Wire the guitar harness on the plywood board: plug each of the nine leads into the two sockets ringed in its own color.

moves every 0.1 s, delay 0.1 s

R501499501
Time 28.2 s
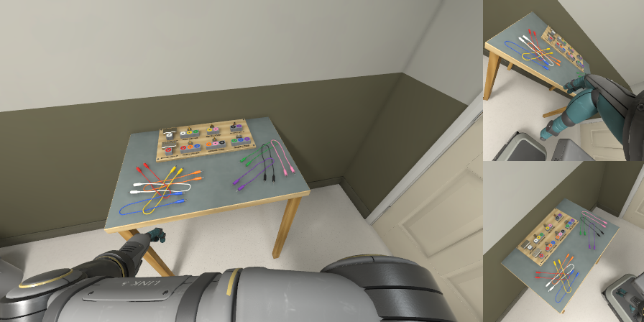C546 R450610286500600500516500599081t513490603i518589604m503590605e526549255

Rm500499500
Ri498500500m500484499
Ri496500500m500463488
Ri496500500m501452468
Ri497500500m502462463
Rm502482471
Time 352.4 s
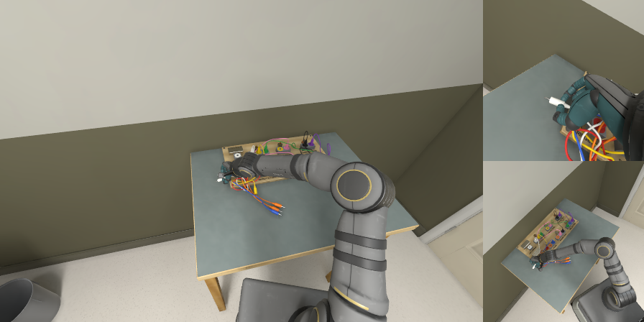C546 R481653376466594491475500597001t514529590i515548592m506537553e555575306

R501490498
R501478495500500501500
R502464491499500503500
R502455482498500506500
R504453470497500509500
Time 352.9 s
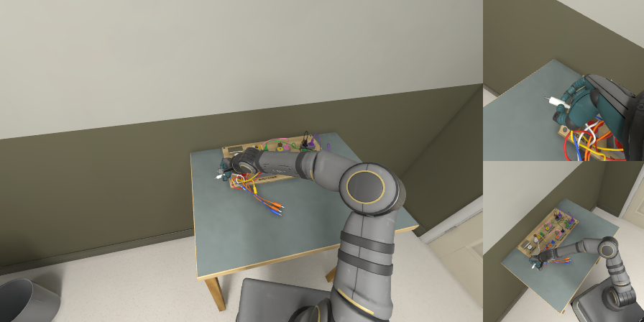C546 R481647375465593491475500597001t514529590i515548592m506537553e557572303

R505473461497500512500t501508496i502492495e522481470
R505505457496500514500t501509496i502491495e515485476
R503533463496500514500t502510495i502490494
R503547474496500512500t502511494i502489493
R502547484497499510500
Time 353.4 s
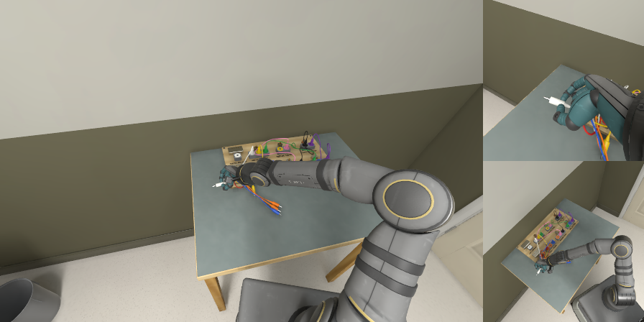C546 R482642358448584487476500597001t514529590i516548592m506537553e565565293

R502543490498499507500t502511495
R502537494498500505500
R501531497e484508514
R501524498
R501516499
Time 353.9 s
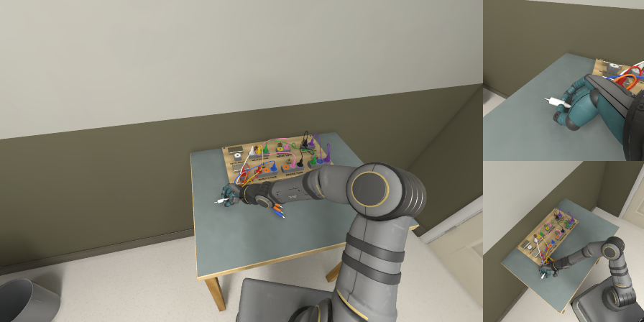C546 R482660354440578484475501597001t514529590i515548592m506537553e557567298

R501509500
hold
hold
hold
hold
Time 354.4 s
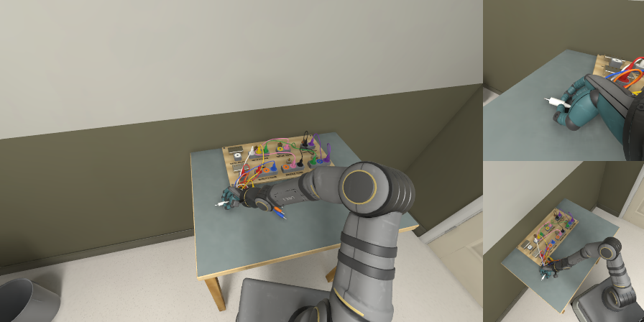C546 R482663354440579484475501597001t514529590i515548592m506537553e555569301

Ri502489494
Rt501505497i501496496m500500503
Rt500496500i499506499m500499507
Rt500491500i497511499m500500507
Rt500489501i498512500
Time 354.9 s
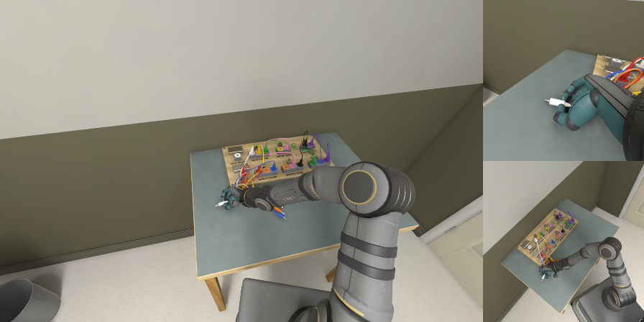C546 R482663354440579484475501597003t514528590i516550591m506537557e555569301

Rt500492501m500500504
Rt500497500i499503500
Ri499500500
R501498500
R501494500i500499500
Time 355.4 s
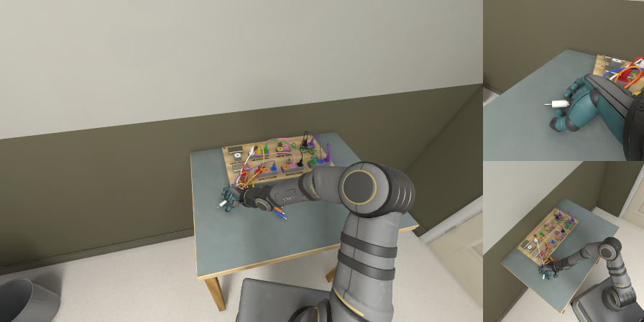C546 R482663354440579484475501597016t514519590i514560591m506537562e555569301

R504488501
R510480502
R517476504
R523477505
R525481507
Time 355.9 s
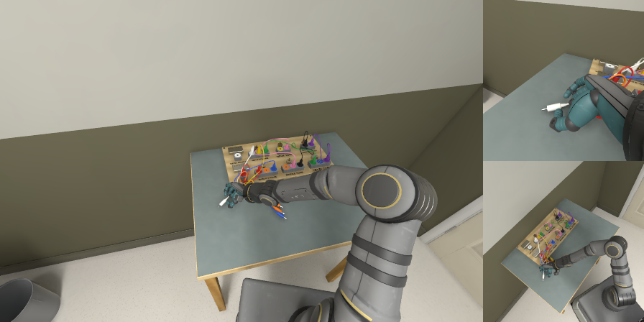C546 R486656355440579484475501597016t514519590i514559591m506537562e561568297

R521486507e553532493
R515490506
hold
hold
R501500500
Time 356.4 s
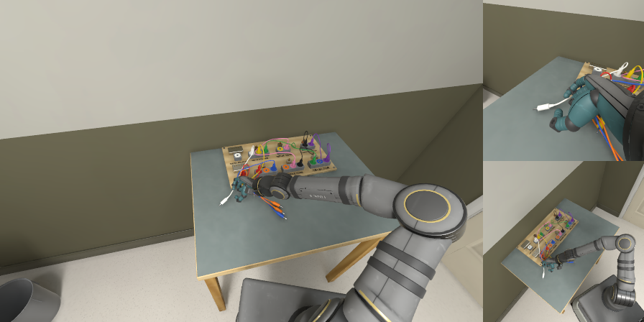C546 R492651357440579485475500597016t514519590i514559591m506537562e580578294

hold
hold
R497502500500499500500t500502500
R494504500501497500500t500503499i500497499
R491506500501493499500t500502500i500498500
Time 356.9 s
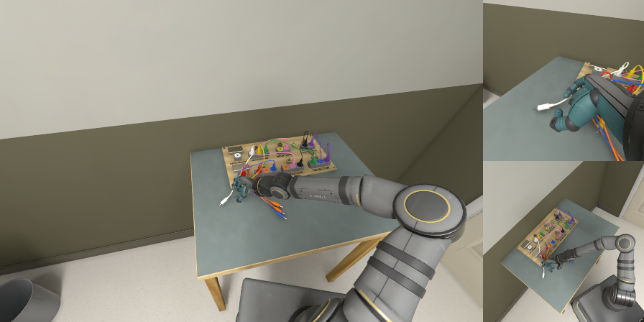C546 R492652357440579484475501597016t514520590i514559591m506537562e580578294

R491507500502489497500t500502499i500497499
R490507501502485496500t501506498i501494498m500500498
R490507501503482495500t500500501i500499500m499500500
R489508501503480495500t500503499i500496499m500500499
R490508500503480495500t500497502i499503502m500500501
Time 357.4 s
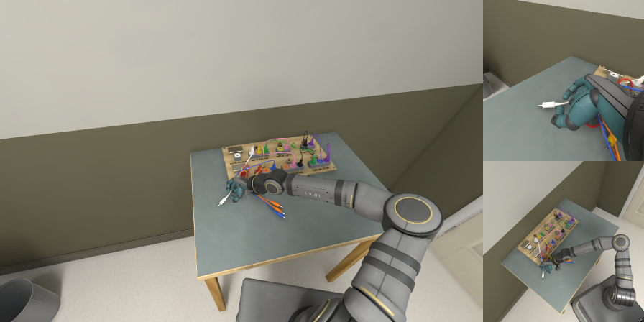C546 R488655357447582477459499591008t514525589i515554590m505537561e585593300

R490508500503481495500t500498501m500500501
R491509499503483495500
R491511500502487497500i500501500
R492514500501492498500
R494513500
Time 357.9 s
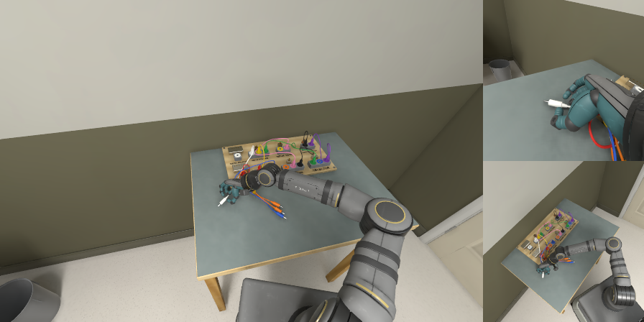C546 R484660357462586467434500575012t514522591i514557592m505536562e582607306

R497510500
hold
hold
hold
hold
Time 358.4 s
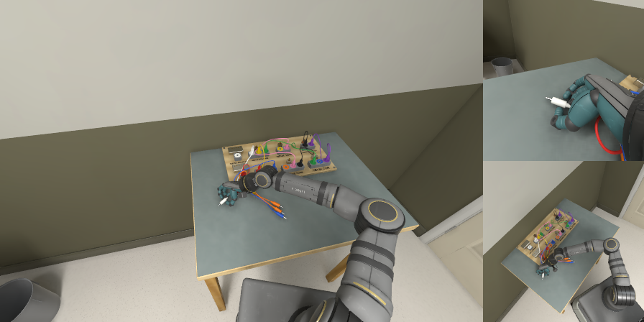C546 R482663357463587467433500574012t514522591i514557591m505536562e580609307

Rt500503500i500497500
Rt500505500i500495500
hold
Ri501495500
Ri501495500
Rt500501500i500495500
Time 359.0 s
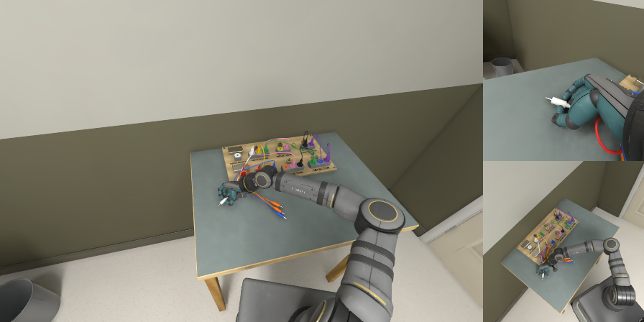C546 R482663357463587467433500574006t514526591i515553592m505536562e580609307

Rt500502500i500495500
Rt501498500i500499500
Rt501503498i501496498m500500499
Rt501507495i501493495m500500497
Rt501510494i502491494
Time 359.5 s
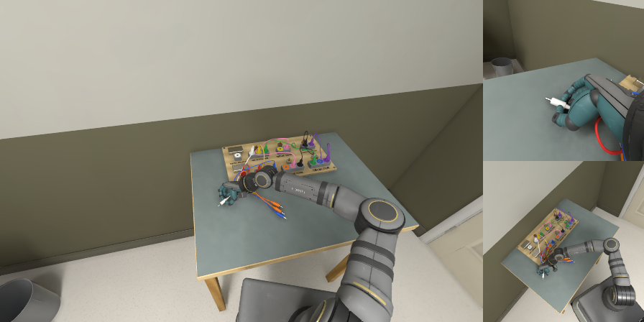C546 R482663357463587467433500574003t515526591i515548592m505536562e580609307

Rt501509496m500500497
Rt501511496i502490495m500500497
R501496499
R501493499t501509496i501491495m500500497
R501488499t500505498i500494497
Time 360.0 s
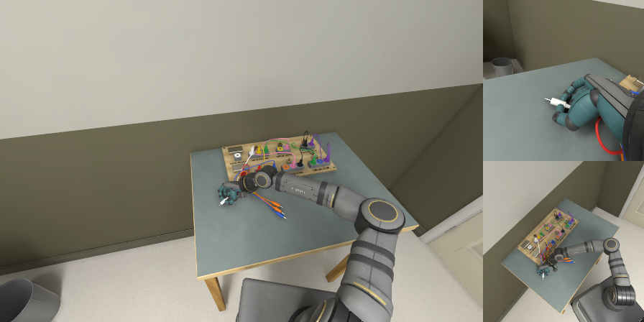C546 R482663357463587467433500574001t515528590i516547592m505537557e580609307

R501485500500499500500t500504498i500495497m500500497
R501481500
R501480500
R500485500m500501498
hold
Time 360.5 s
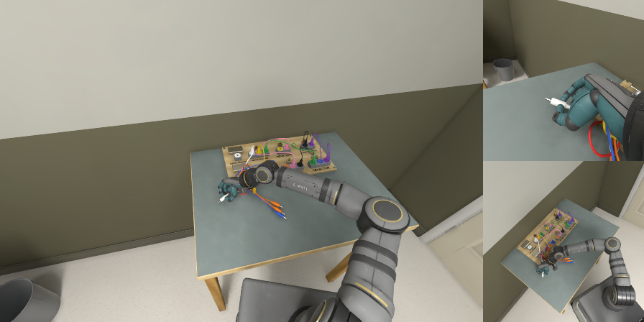C546 R483656356463587466433500574002t515528590i515547592m505537554e581607307

Rt500505498
R501499500i501494497
hold
R499498500t500506497
R491495500502500498500
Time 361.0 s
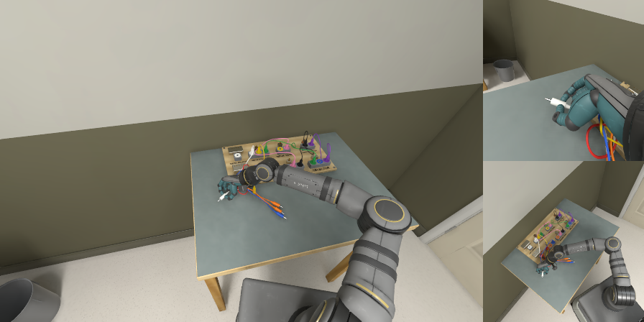C546 R483654356463587466433500574002t515528590i515547592m505538552e581606306

R479490502504500496500i501493496
R462481509509501490500
R452472519514501485500t501507497e443455517
R455465535520501479500e430453514
R467462550524501475500t501509496i502491495
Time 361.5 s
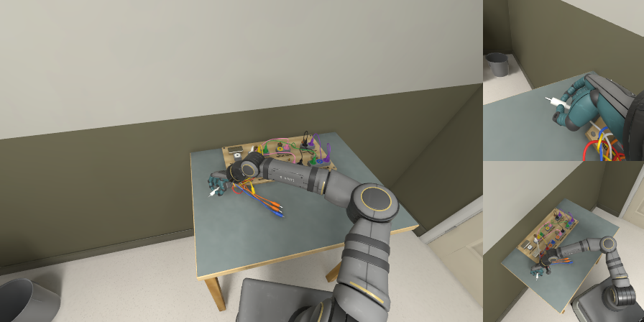C546 R472649360473593474433501574002t514528590i515547592m505538552e569596311

R487465560528501472500i502490494
R504470563529501470500t501510495
R519478562530501469500t501512495i502489493
R530484560530501468500i500489493
R540492557530501468500
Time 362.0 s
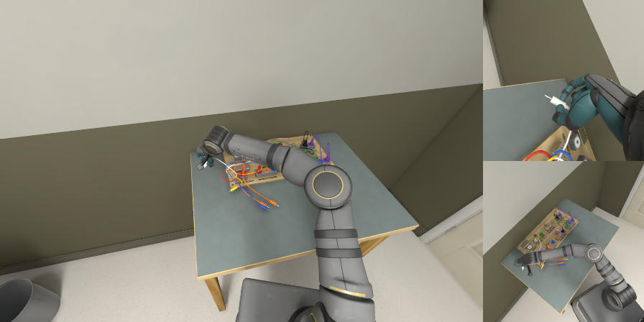C546 R468636385514598512434500575002t515528590i517547592m505538552e543585313

R548500553529501469500
R551510547526501472500
R550518540522501476500
R541525530516501484500
R530528520509500490500
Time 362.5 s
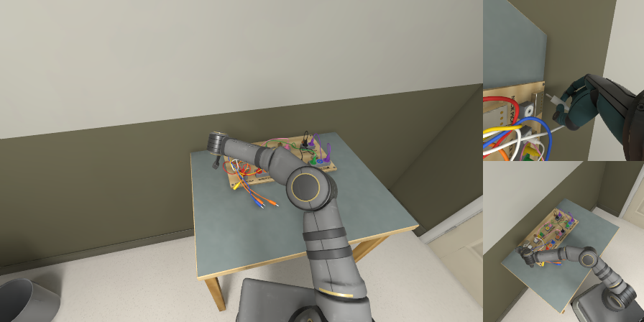C546 R488636409553571547435499576001t515528591i516547592m505538552e536585313

R517524510t500507497i501491495
R509517504t500505498i500494497
R504509501
hold
hold
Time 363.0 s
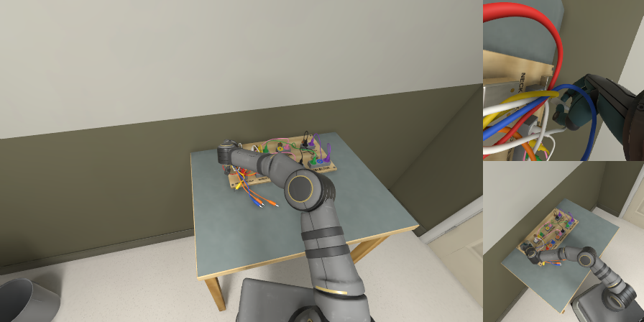C546 R496645414559562552435499576001t515528591i515547592m505538552e537589315

hold
hold
hold
hold
hold
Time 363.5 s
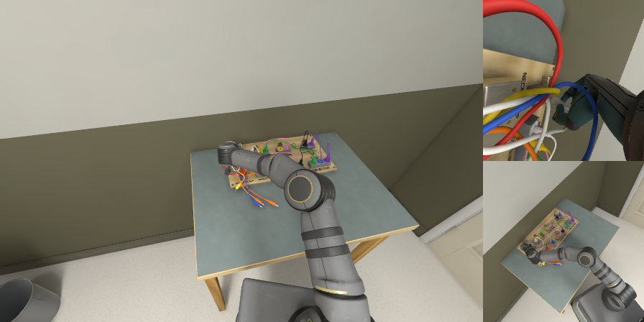C546 R497646414559562552435499576002t515528591i515547592m505538552e537589315

R501496499501504500500
R501494500501510500500
R501495501500516500500
R501499501500520500500
R500502500500518500500
R500503499500513500500
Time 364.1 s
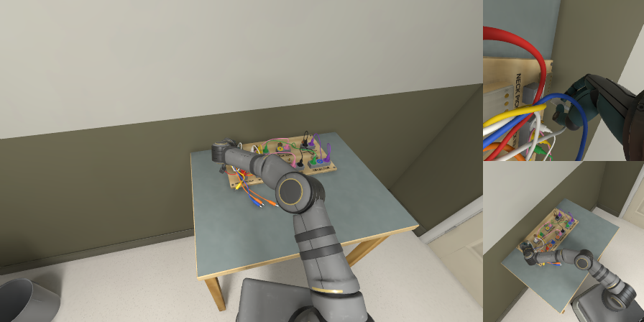C546 R497644414567562542448498585002t515528591i515547592m505538552e531593315

R501502499500507500500
R502501500
hold
hold
hold
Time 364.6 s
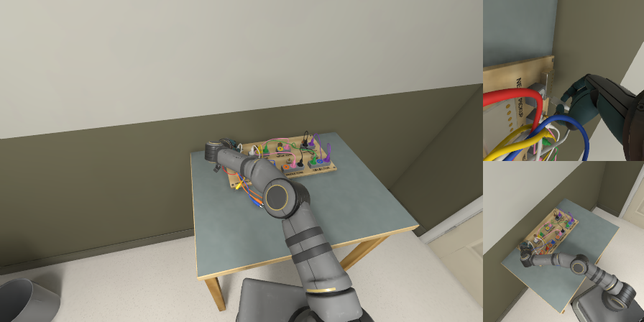C546 R497645414571562534458498591002t515528591i515547592m505538552e525597315

R500500500501499496500
R500501500501498491500
R499502500502497487500
R499503499502497486500
R500502500502497487500
R499502500502497488500
